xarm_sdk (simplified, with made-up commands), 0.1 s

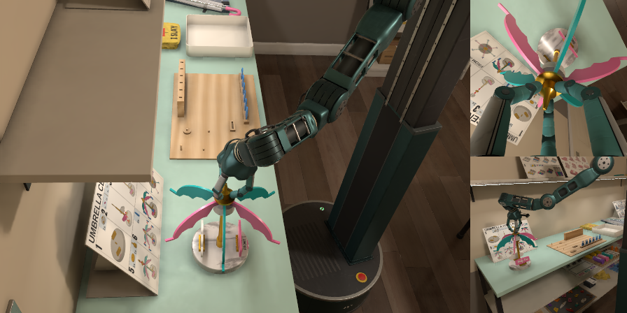R 601 216 278, 20 -5 -98, -2 100 -5, 24, tips 0 -21 153, 18 10 152, -17 10 153. Base. Camera 881 903 1183, -27 -64 -72, -94 32 7
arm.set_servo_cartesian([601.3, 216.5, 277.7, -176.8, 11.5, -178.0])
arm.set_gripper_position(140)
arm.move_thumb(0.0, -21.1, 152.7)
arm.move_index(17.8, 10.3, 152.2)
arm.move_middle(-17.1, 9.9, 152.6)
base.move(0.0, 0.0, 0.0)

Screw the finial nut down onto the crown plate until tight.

arm.set_servo_cartesian([601.3, 216.5, 277.6, -176.8, 11.5, -159.4])
arm.set_gripper_position(156)
arm.move_thumb(0.0, -23.1, 152.7)
arm.move_index(19.8, 11.3, 152.2)
arm.move_middle(-19.1, 10.9, 152.6)
